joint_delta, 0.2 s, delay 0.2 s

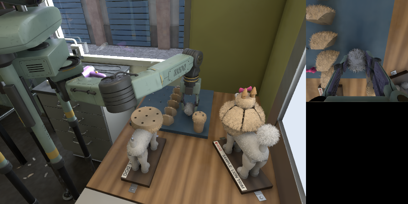R joints 54 106 -91 100 -75 86 -22, 737 -27 75, 0 0 -100, 92 -39 0, 43. Torso joints 618. Base. Camera 538 -744 631, 3 82 -57, 99 -9 -7

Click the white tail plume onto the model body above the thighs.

R572544569524556549471496
